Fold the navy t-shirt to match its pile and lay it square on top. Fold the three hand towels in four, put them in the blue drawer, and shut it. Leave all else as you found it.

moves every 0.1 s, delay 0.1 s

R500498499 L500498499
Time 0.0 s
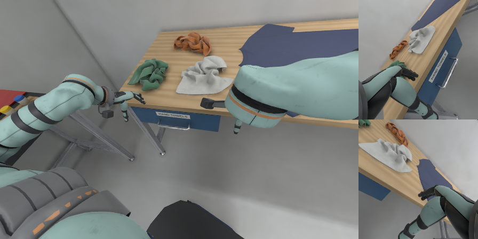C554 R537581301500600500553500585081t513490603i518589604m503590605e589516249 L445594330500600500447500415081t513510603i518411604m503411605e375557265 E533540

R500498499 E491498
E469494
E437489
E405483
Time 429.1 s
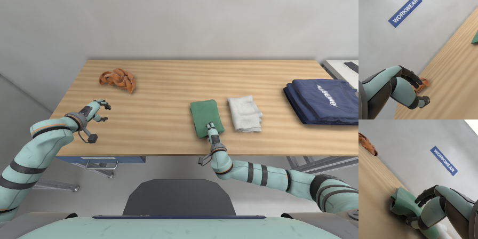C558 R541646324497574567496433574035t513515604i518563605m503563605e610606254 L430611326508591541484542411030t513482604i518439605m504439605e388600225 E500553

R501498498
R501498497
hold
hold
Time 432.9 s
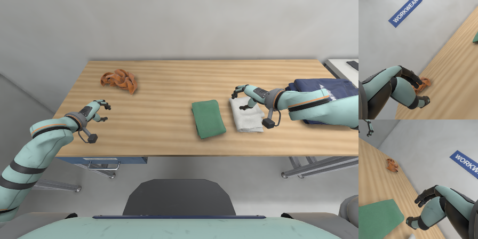C558 R559596328482594530453465581035t513516604i518563605m503563605e632539256 L428610326507591541484542411030t513482604i518439605m504439605e384600225 E500553

B512555501
B513559501
B513559501
B512555501
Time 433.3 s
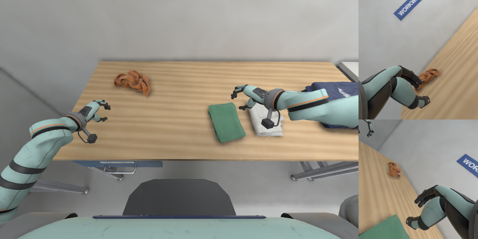C558 R560596328483594530453466581035t513516604i518563605m503563605e636539255 L429611326508591541484542411030t513482604i518439605m504439605e388600224 E500553

B511549500
B509541500
B506530501
B504517501
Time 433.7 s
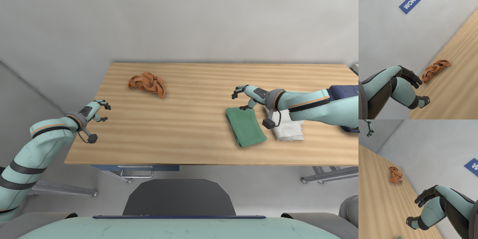C558 R561596328483594530453466581035t513516604i518563605m503563605e637538254 L430611325508591541484542411030t513482604i518439605m504439605e389600224 E500553

hold
hold
hold
R499498499
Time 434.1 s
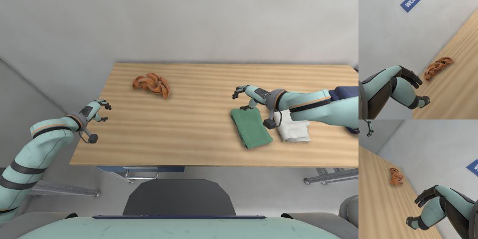C558 R561596328483594530453466581035t513516604i518563605m503563605e636538254 L430611325508591541484542411030t513482604i518439605m504439605e388600225 E500553

hold
hold
hold
hold
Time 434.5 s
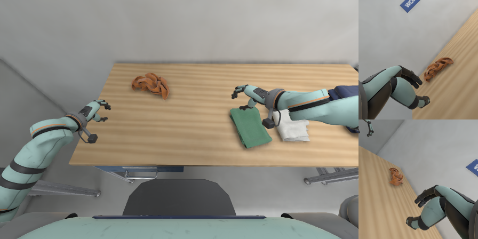C558 R560596328483594530453466581035t513516604i518563605m503563605e636539255 L430611326508591541484542411030t513482604i518439605m504439605e388600225 E500553

hold
L502498507499499500500t500505500i500495500m500495500
L503499516497499501500t500510500i500490500m500490500
L505500526496498501500
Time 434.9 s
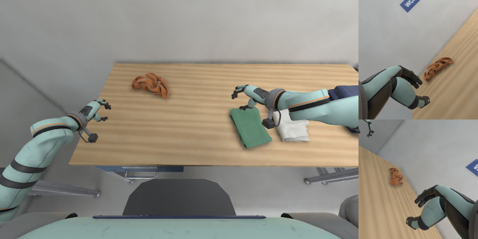C558 R560596328483594530453465581035t513516604i518563605m503563605e635539255 L430611327508591541485541410031t513482604i518439605m504438605e387600227 E500553

L506500533495497501500
L508500535494497501500
L508500535494497501500
L508500534494497501500
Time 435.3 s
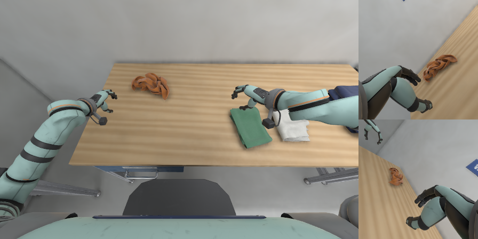C558 R560596328483594530453466581035t513516604i518563605m503563605e636539255 L433612340505594533488534407049t513491604i518430605m504430605e391601244 E500553

L508501534494497501500
L508503535495497501500
L508504535496497501500
L508505534496496500500
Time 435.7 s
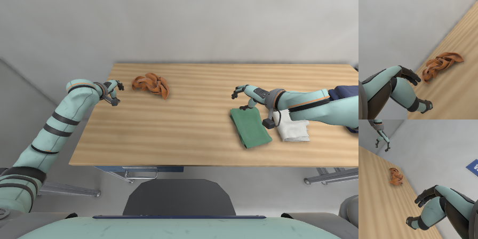C558 R560596328483594530453466581035t513516604i518563605m503563605e636538255 L436614356502597525491525403050t513492604i518430605m504429605e397600262 E500553

L508507533496496500500
L509509533496497500500
L508509532496497500500
L506507525497497500500
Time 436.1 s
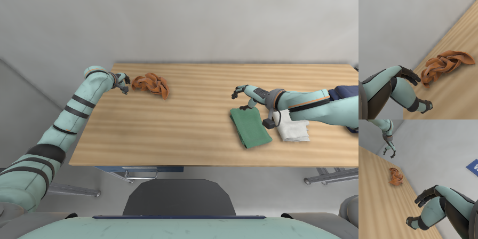C558 R560596328483594530453466581035t513516604i518563605m503563605e636538254 L439617371501598517496517402050t513492604i518430605m504429605e407597276 E500553

L505505517498498501500
L503502508
hold
L499499499
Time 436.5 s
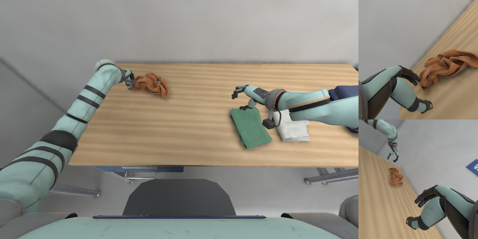C558 R560596328483594530453466581035t513516604i518563605m503563605e635538254 L442620379500599513499513401050t513492604i518430605m504429605e413594283 E500553

hold
L500499499t500497500i500503500m500503500
L505498500501497500500t500494500i500505500m500505500
L512498500500494500500i500505500m500505500
